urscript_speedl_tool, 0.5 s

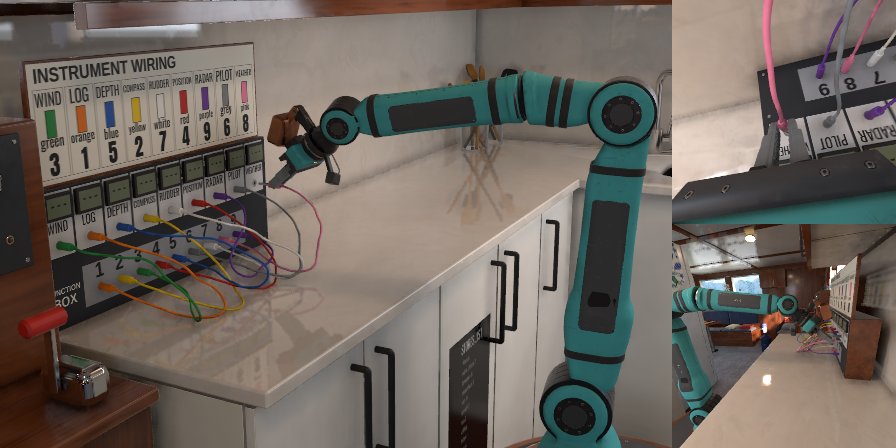R -137 382 1864, -66 64 39, -51 0 -86, 13. Camera 541, -1 25 97, 100 2 0

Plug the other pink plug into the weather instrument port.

speedl(in_tool([-0.012, 0.000, 0.020, 0.00, -0.05, 0.00]), a=5)
rq_move(255)
